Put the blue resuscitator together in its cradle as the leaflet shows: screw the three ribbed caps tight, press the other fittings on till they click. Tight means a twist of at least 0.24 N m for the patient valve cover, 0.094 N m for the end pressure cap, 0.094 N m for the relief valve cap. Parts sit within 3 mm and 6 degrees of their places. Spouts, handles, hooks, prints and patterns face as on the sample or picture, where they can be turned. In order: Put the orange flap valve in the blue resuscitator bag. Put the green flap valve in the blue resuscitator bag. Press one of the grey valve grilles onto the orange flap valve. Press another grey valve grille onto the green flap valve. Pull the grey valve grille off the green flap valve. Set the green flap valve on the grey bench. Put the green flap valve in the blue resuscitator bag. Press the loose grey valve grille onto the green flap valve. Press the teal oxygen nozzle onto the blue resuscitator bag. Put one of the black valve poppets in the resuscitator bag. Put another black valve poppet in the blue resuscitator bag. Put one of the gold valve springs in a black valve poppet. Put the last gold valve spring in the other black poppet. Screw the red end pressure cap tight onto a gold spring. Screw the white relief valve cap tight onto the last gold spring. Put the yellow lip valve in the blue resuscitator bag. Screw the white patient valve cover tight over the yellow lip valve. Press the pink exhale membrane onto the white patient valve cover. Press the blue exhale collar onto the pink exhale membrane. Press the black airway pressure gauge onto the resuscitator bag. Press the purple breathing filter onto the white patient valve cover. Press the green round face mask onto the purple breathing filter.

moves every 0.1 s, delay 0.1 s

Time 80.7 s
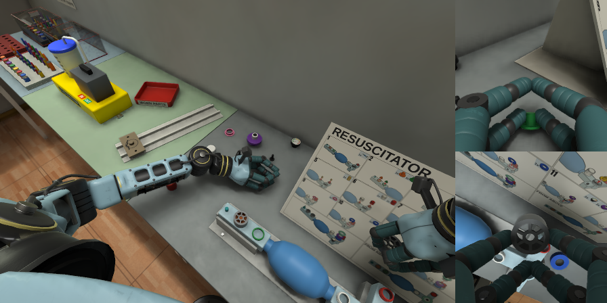C551 R573604273499600500599501484029t518477630i519522630m481505630r481495631e622543214 L531637337595531501501500400000t519507630i519494630m481488631r481511632e418600294

L496501499
L496502499
L496502499
L496503499
Lt500502500i500499499m500503498r500497498
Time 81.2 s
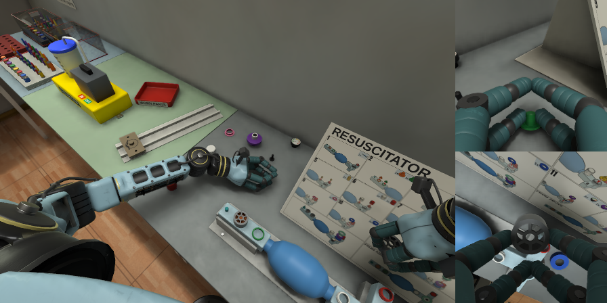C551 R573604273499600500599501484029t518477630i519522630m481505630r481495631e622543214 L530637337595531501501500400000t519507630i519494630m481488631r481511632e418601293

L498502500499500500500t500508501i500492500m500497499r500504499
Lt500512501i500487501m500493500r500508500
L500501500500500500500t500510501m500492500r500509500
L500499499t500506500
Lm500497500r500503500
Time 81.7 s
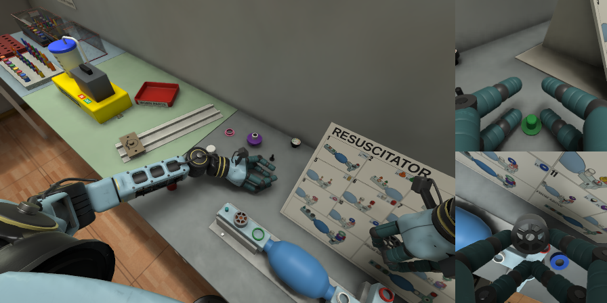C551 R573604273499600500599501484029t518477630i519522630m481505630r481495631e622543214 L529638337595531501501499400020t519519631i519482631m481481631r481519631e418601292

hold
hold
hold
L501493499500500504500
L502485499500500509500
L503477499499500516500
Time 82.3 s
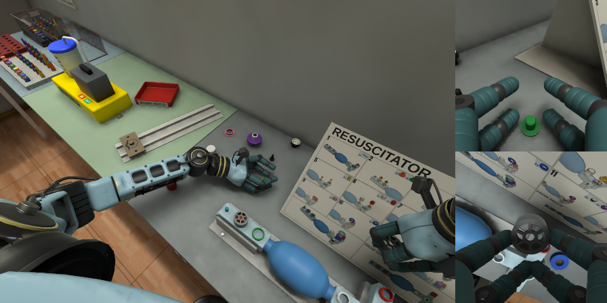C551 R573604273499600500599501484029t518477630i519522630m481505630r481495631e622543214 L530637337594533501501500400023t519520631i519480631m481480631r481520631e417600293

L503474499497499521500
L500480499493496525500
L497489498490493526500t500499500i500502500m500501500r500499500
L495497498489491527500t500496499i500507498m500506498r500494498
L495500498489490527500t500499500i500501500m500501500r500499500
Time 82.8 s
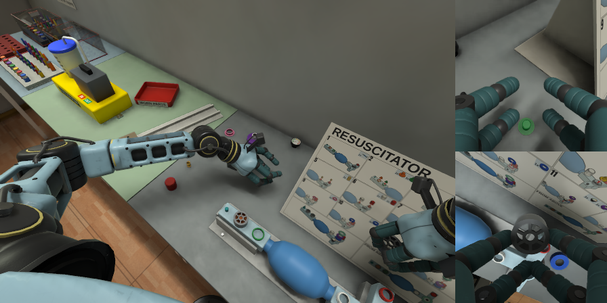C551 R573604273499600500599500484029t518477630i519522630m481505630r481495631e622543214 L530630336579561500506492400022t519519631i519481631m481480631r481520631e416585306

L496501498490490527500
Rt501514496i499476490 L496500498491489527500r500501501
Ri499476490 L496501497492488527500
Ri499476490 L496500497493487527500
Ri499476490 L496501497494487527500
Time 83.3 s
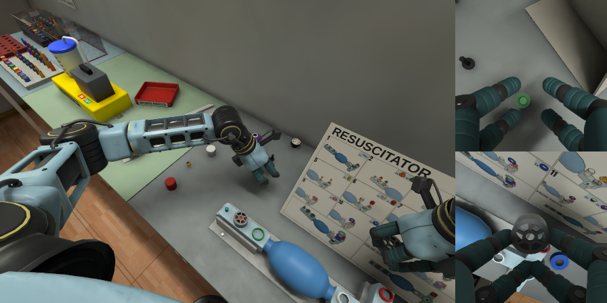C551 R573604273500600500599500484029t519477630i519522630m481505630r481495631e622543214 L527631335549587500527485405020t519519631i519482631m481481631r481519631e425581313

Ri499476490 L496501497495487527500
Ri499476490 L496502496496487527500
Ri499476490 L496501496497487526500
Ri499476490 L497501496498489522500
Ri499476490 L497501497499491518500
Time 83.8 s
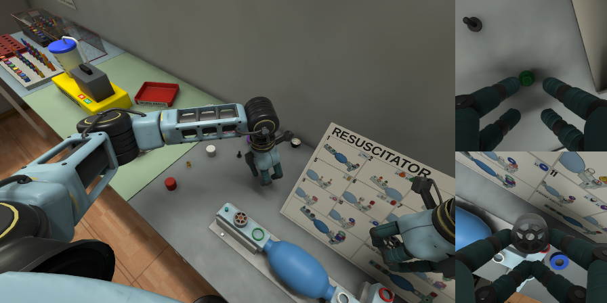C551 R573604273500600500599500484029t519477630i519522630m481505630r481495631e622543214 L525633334513599500549493413021t519519631i519482631m481481631r481518631e441578318

Ri499476490
hold
hold
hold
L499504500500500500500
L499509500
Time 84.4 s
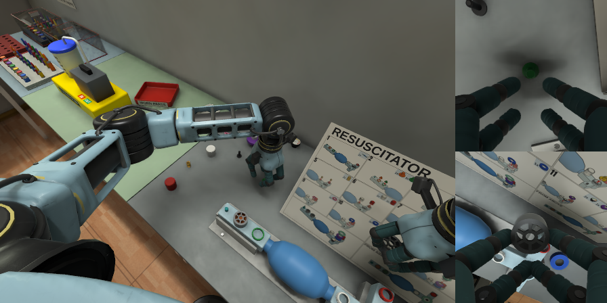C551 R573604273499600500599501484029t519477630i519522630m481505630r481495631e622543214 L524633334500600499555499416021t519519631i519482631m481481631r481518631e449576319

L499516499
L498519499
L498518499
L498514500t500495500i500506500m500505500r500494500
hold
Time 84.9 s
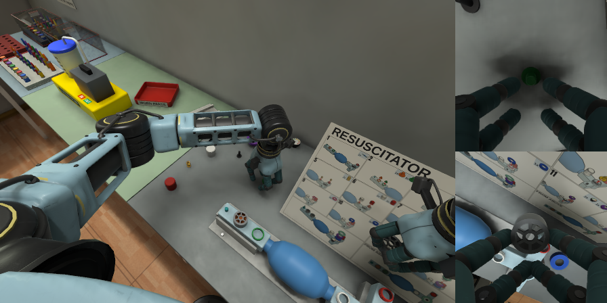C551 R573604273499600500599501484029t519477630i519522630m481505630r481495631e622543214 L524639334500600499555499416021t519519631i519482631m481481631r481518631e449579318

L499503500t500495500i500506500r500494500
Lt500495500i500506500m500505500r500494500
Lt500495500i500506500m500505500r500494500
Lt500501500i500501500r500494500
L499500499500499500500t500501500m500505500r500494500
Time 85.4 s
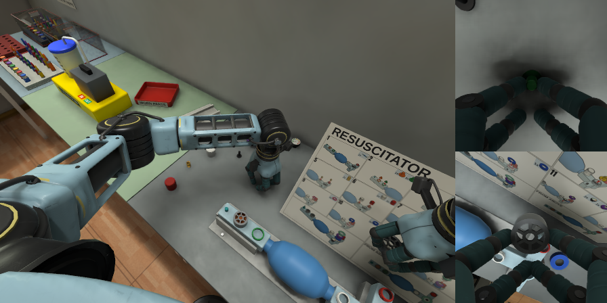C551 R573604273499600500599501484029t519477630i519522630m481505630r481495631e622543214 L524641334500600499555499416008t519512632i519488632m481488631r481510631e449579318

Lm500505500
Lm500505500
Lt500497499i500505498m500503499r500496498
Lt500493497i500511495m500508496r500490495
Lt500489495i500517492m500514492r500484491
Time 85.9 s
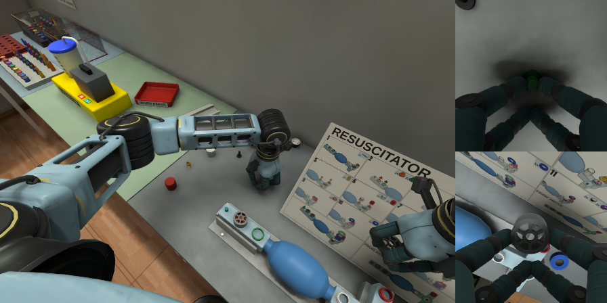C551 R573604273499600500599501484029t519477630i519522630m481505630r481495631e622543214 L524641334500600499555499417009t519513632i519489632m481492632r481506632e449579318

L500498500t500489495i500518492m500515492r500483491
L500491500i500517492
L500482498
L500469489
L500459478
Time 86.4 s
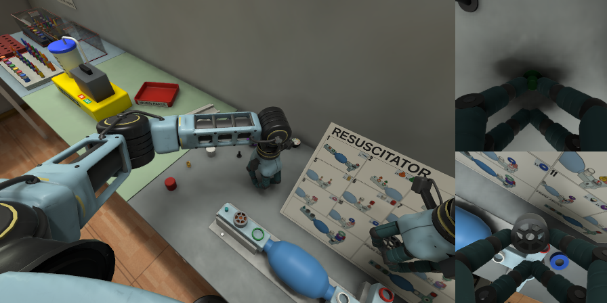C551 R573604273499600500599501484029t519477630i519522630m481505630r481495631e622543214 L524639334500600499555499417006t519512630i519490631m481493631r481504631e449578318

L500456463
L498459450
L494466441
L488473437
L483479436
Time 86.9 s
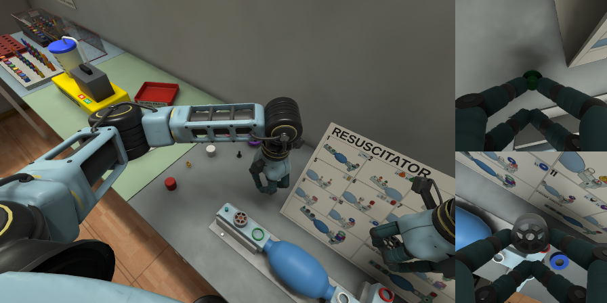C551 R573604273499600500599501484029t519477630i519522630m481505630r481495631e622543214 L524622319501600500555500417006t519512630i519490631m481493631r481504631e447575320

L478484436e495495502
L474491440e493494502
L472498446e492489504
L476505461e493493502
L484509476
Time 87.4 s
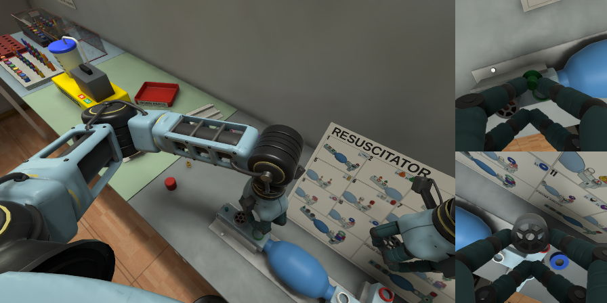C551 R573604273499600500599501484029t519477630i519522630m481505630r481495631e622543214 L515616294501600501555500417006t519512630i519490631m481493631r481504631e444573321

L491508489
L496505495
hold
hold
hold
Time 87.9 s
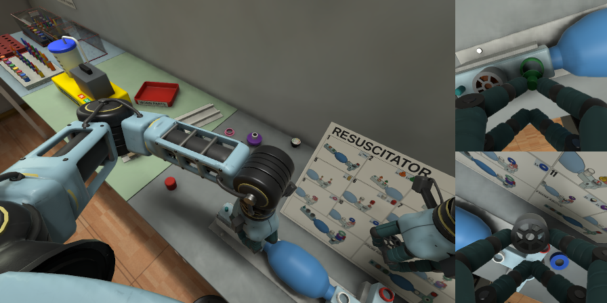C551 R573604273499600500599501484029t519477630i519522630m481505630r481495631e622543214 L511619287500600500555500417006t519512630i519490631m481493631r481504631e443572321

L500503500
L502506501
L502510501
L502512501
L500511501
L499508500
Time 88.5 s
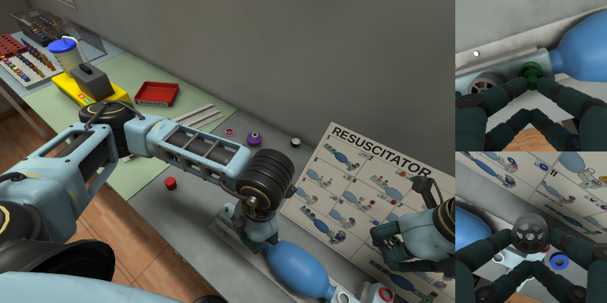C551 R573604273499600500599501484029t519477630i519522630m481505630r481495631e622543214 L512621288500600499555499417006t519512630i519490631m481493631r481504631e443573320

L499504500
hold
hold
Lt500492497i500513494m500511494r500488494
L499499499t500497499i500504498m500504498r500496498
Lt500501500i500499500m500499500r500501500
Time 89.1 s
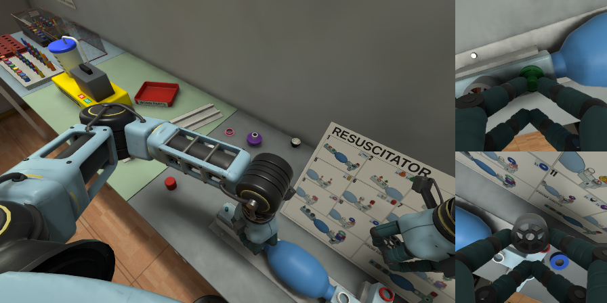C551 R573604273499600500599501484029t519477630i519522630m481505630r481495631e622543214 L512624288500600499555499417006t519512631i519490631m481493631r481504631e443574320

L499499499500499500500t500503500i500497500m500497500r500503500
Lt500505500i500496500m500495500r500505500
Lt500507500i500494500m500492500r500511500
Lt500503500
Li500497500m500495500
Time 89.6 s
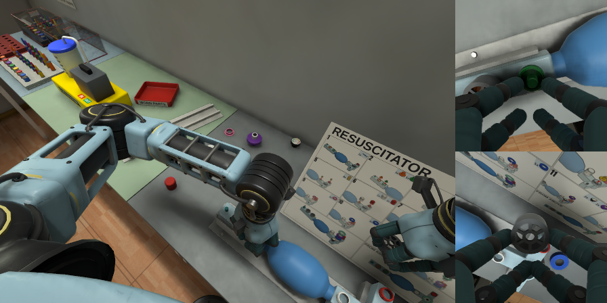C551 R573604273499600500599501484029t519477630i519522630m481505630r481495631e622543214 L512623288500600499556499417018t519518631i519484631m481486631r481512631e443574320

R498499500 L499498500t500498500i500499500
R492500501e499495507 L499492500t500499500
R483501502 L498485500
R467503505 L493478502
R452504508 L485474506i500502499r500498499
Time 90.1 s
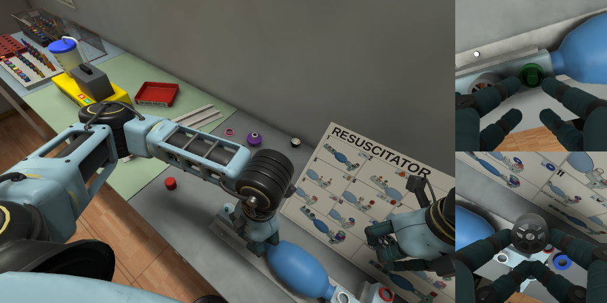C551 R570604274500600500599500484029t519477630i519522630m481505630r481495631e621542216 L512621288500600499556499417019t519517631i519482631m481483631r481517631e443573321

R441505510 L472475517t500497499i500507498m500506498r500493498
R435506511t500518494i501471486m500474483r500526482e473491564 L460479529t500501500i500501500m500500501r500499500
R432507511t500521492i501467483m500470479r500530478 L454485539t500497499i500506498m500505498r500495498
R432508512t500525490i501463479m500467475r500534474 L452489545t500502501i500499501m500499501r500502501
R432510511t500528488i501460475m500464470r500537469 L454492549t500497500i500505499m500505499r500496499
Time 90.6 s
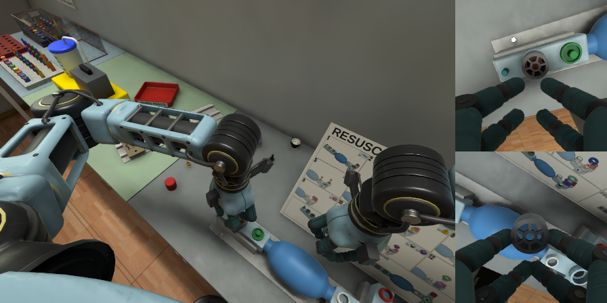C551 R546607278500600500599500484028t519477630i519521630m481505630r481495630e613538240 L499612298501600499556499417013t519516630i519487630m481486630r481513630e428567320

R434512511t500530486i501456471m500461466r500540465 L456494551t500500501i500497501m500498501r500503501
R438515510t500531485i501455468m500460463r500541462 L459496552r500503501
R445517509 L460497552
R461518506e466508525 L461497553
R477516503 L462498554
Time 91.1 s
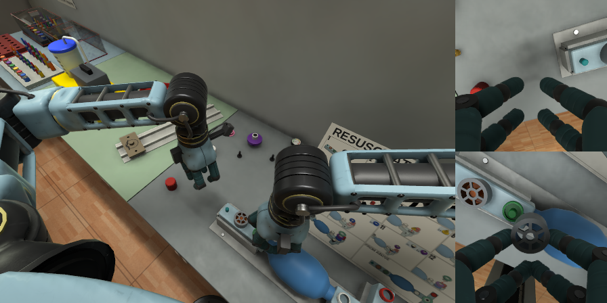C551 R520613283501600499599499484027t519478630i519521630m481505630r481496630e593541262 L481610320501600499556499417015t519516631i519485631m481485631r481515631e407560310

R490511501 L463499555
L464500555
Rt499526489i501460476m500464471r500536470 L467503552
Rt499520493i501467483m500471479r500530479 L470506547
Rt500514496i501476489m500478487r500522486 L478508535
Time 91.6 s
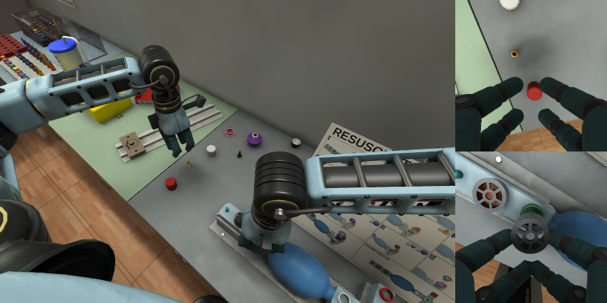C551 R516617283500600500599500484028t518478630i519521630m481505630r481496630e587542266 L465610344501600498556498417015t519516631i519485631m481484631r481516631e400558304

Rt500513496i501476490m500479487r500521487 L486509523
Rt500514496i501477490r500522487
L499503503
hold
hold
hold
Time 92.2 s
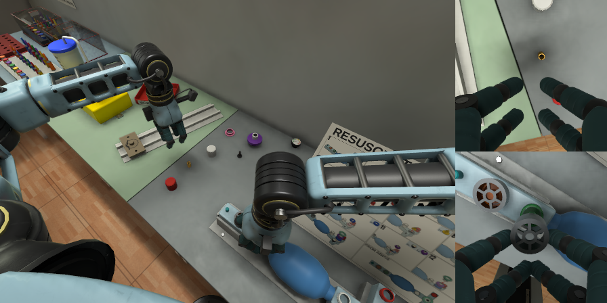C551 R516617283500600500599500484029t518477631i519521630m481505630r481495631e588542266 L460613352500600499556499417015t519516631i519485631m481484631r481516631e400558305

hold
L502499498
R502500498
L502499498
hold
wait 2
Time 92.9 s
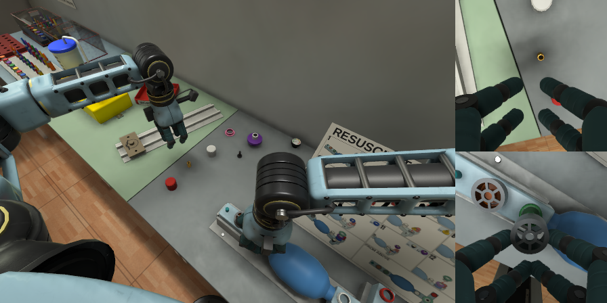C551 R516617283500600500599500484029t518477631i519521630m481505630r481495631e588542266 L460613352500600499556499417015t519516631i519485631m481484631r481516631e400558305

R501504502500501500500
R501509505
R501515505 L501499499
R501517503
R501516500
R501513499
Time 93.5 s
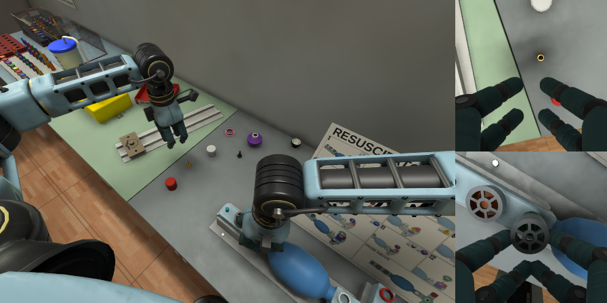C551 R516621285500600500599500483029t518477631i519521630m481505630r481495631e587544266 L461613352500600499556499417015t519516631i519485631m481484631r481516631e400558305

R501510499
R500509499
R500509498
R500511498t501518494i500472488m500474484r500526483
R501513499t501521492i500468484m500470479r500530478
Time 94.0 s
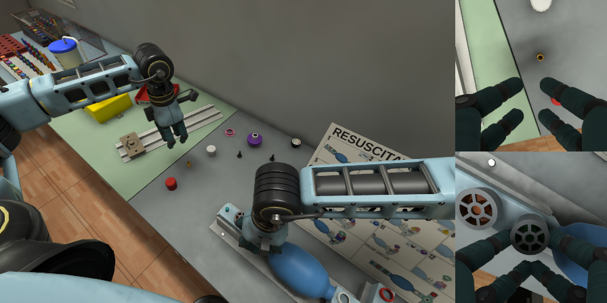C551 R516625286500600501599500483028t518477630i519521630m481505630r481495631e587546267 L461613352500600499556499417015t519516631i519485631m481484631r481516631e400558305

R501514499t500525490i500464482m500467475r500534474
Rt500527487i500460477m500464470r500537469
R501513499t500530486i500457474m500461466r500540465
Rt500530485i500455472m500460463r500541462
hold
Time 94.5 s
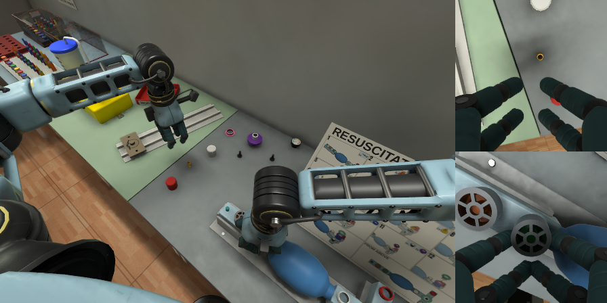C551 R516626286500600502599500483027t518479629i519522629m481505630r481496630e587547268 L461613352500600499556499417015t519516631i519485631m481484631r481516631e401559306

hold
R502510499t500516495i500474490m500476485r500524485
R502507499t501500500i500499500m500501500r500499500
R502505499t500498500i500502500m500502500r500498500
R501503499t500497501i500504501m500504500r500496500
R501500499t500490501i500511502m500514500r500486500
